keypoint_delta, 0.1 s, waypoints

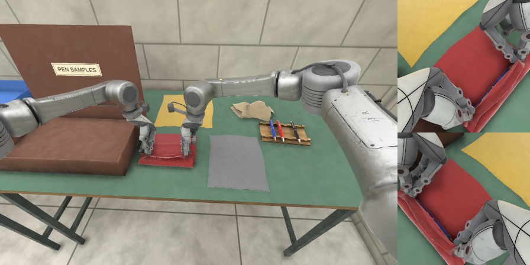R -48 517 434, -4 78 -63, -22 61 77, 0, tips 17 42 135, 25 54 136, 7 52 136, -11 46 60. L -202 519 444, -4 78 -63, -33 -60 -72, 0, tips 18 -47 134, 27 -53 135, 9 -55 137, -11 -52 132. Base. Camera 1373, 0 69 73, 100 0 0

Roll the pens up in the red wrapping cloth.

R501504509t504530486i496484493m498486491r500499500 L501503509499500499499500499t503471486i493518492m497512493r500499500 B500500500
